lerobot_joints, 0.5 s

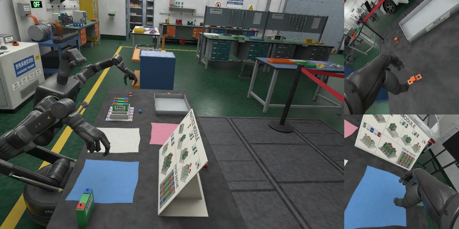R joints 149 95 -94 97 78 -86 17, 456 -586 947, 11 -1 -99, 94 -32 11, 49, tips 15 15 124, 24 79 125, 7 79 125, -10 40 66, -22 39 59. L joints 144 90 -99 112 83 -83 29, 477 450 901, 0 -1 -100, -99 -12 0, 49, tips 15 -15 124, 24 -79 125, 6 -79 125, -10 -41 66, -21 -39 59. Torso joints 101. Base. Camera 674 -1367 1513, 9 90 -44, 100 -6 8
{"right_j1.pos": 149.2, "right_j2.pos": 95.3, "right_j3.pos": -94.4, "right_j4.pos": 96.6, "right_j5.pos": 77.8, "right_j6.pos": -85.7, "right_j7.pos": 16.8, "right_grip.pos": 52, "right_thumb_x.pos": 15.0, "right_thumb_y.pos": 14.6, "right_thumb_z.pos": 124.4, "right_index_x.pos": 23.9, "right_index_y.pos": 79.1, "right_index_z.pos": 125.2, "right_middle_x.pos": 6.6, "right_middle_y.pos": 79.2, "right_middle_z.pos": 125.4, "right_ring_x.pos": -9.9, "right_ring_y.pos": 40.2, "right_ring_z.pos": 65.6, "right_little_x.pos": -21.8, "right_little_y.pos": 39.5, "right_little_z.pos": 59.3, "left_j1.pos": 144.2, "left_j2.pos": 89.8, "left_j3.pos": -99.3, "left_j4.pos": 112.3, "left_j5.pos": 82.6, "left_j6.pos": -82.7, "left_j7.pos": 29.3, "left_grip.pos": 51, "left_thumb_x.pos": 14.5, "left_thumb_y.pos": -14.7, "left_thumb_z.pos": 124.0, "left_index_x.pos": 23.9, "left_index_y.pos": -78.9, "left_index_z.pos": 125.1, "left_middle_x.pos": 6.2, "left_middle_y.pos": -79.0, "left_middle_z.pos": 124.8, "left_ring_x.pos": -9.8, "left_ring_y.pos": -40.7, "left_ring_z.pos": 65.6, "left_little_x.pos": -21.5, "left_little_y.pos": -39.1, "left_little_z.pos": 59.2, "t1.pos": 100.5, "forward.pos": 0.0, "left.pos": 0.0, "turn_left.pos": 0.0}

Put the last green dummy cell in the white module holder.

{"right_j1.pos": 146.4, "right_j2.pos": 91.9, "right_j3.pos": -91.1, "right_j4.pos": 63.4, "right_j5.pos": 90.5, "right_j6.pos": -78.9, "right_j7.pos": -23.3, "right_grip.pos": 52, "right_thumb_x.pos": 15.1, "right_thumb_y.pos": 15.2, "right_thumb_z.pos": 124.4, "right_index_x.pos": 23.9, "right_index_y.pos": 79.3, "right_index_z.pos": 125.2, "right_middle_x.pos": 6.5, "right_middle_y.pos": 78.4, "right_middle_z.pos": 125.4, "right_ring_x.pos": -9.9, "right_ring_y.pos": 40.1, "right_ring_z.pos": 65.6, "right_little_x.pos": -21.4, "right_little_y.pos": 39.5, "right_little_z.pos": 58.7, "left_j1.pos": 144.2, "left_j2.pos": 89.8, "left_j3.pos": -99.3, "left_j4.pos": 112.3, "left_j5.pos": 82.6, "left_j6.pos": -82.7, "left_j7.pos": 29.3, "left_grip.pos": 52, "left_thumb_x.pos": 14.6, "left_thumb_y.pos": -14.5, "left_thumb_z.pos": 124.0, "left_index_x.pos": 23.9, "left_index_y.pos": -78.7, "left_index_z.pos": 125.1, "left_middle_x.pos": 6.2, "left_middle_y.pos": -79.1, "left_middle_z.pos": 124.7, "left_ring_x.pos": -9.8, "left_ring_y.pos": -40.8, "left_ring_z.pos": 65.4, "left_little_x.pos": -21.3, "left_little_y.pos": -39.1, "left_little_z.pos": 59.2, "t1.pos": 100.5, "forward.pos": 0.0, "left.pos": 0.0, "turn_left.pos": 0.0}
